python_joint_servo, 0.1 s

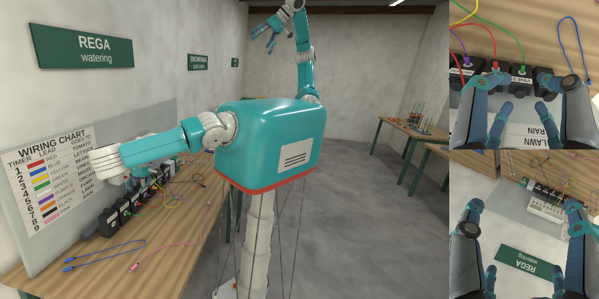R joints 132 64 -41 90 114 -116 -26, 287 -183 876, 57 28 -77, -26 95 15, 126, tips 0 -73 123, 72 0 123, 0 72 123, -72 0 123. L joints 23 75 -40 117 57 -80 48, 380 435 221, 16 16 -97, -98 -4 -17, 50, tips 0 32 123, 31 0 123, 0 -32 123, -31 0 123. Torso joints 666. Base. Camera -561 677 777, 73 -58 -36, -60 -80 5
right.servo_j([2.297, 1.113, -0.718, 1.579, 1.991, -2.016, -0.454])
right.gripper.move(0.126)
right.move_thumb(0.000, -0.073, 0.123)
right.move_index(0.072, 0.000, 0.123)
right.move_middle(0.000, 0.072, 0.123)
right.move_ring(-0.072, 0.000, 0.123)
left.servo_j([0.398, 1.309, -0.704, 2.035, 0.997, -1.390, 0.840])
left.gripper.move(0.050)
left.move_thumb(0.000, 0.032, 0.123)
left.move_index(0.031, 0.000, 0.123)
left.move_middle(0.000, -0.032, 0.123)
left.move_ring(-0.031, 0.000, 0.123)
torso.move(0.666)
base.move(0.000, 0.000, 0.000)

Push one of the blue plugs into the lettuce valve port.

right.servo_j([2.296, 1.113, -0.719, 1.580, 1.990, -2.016, -0.455])
left.servo_j([0.231, 1.418, -0.664, 2.038, 0.992, -1.252, 0.893])
left.move_index(0.032, 0.000, 0.123)
left.move_middle(0.000, -0.031, 0.123)
left.move_ring(-0.032, 0.000, 0.123)
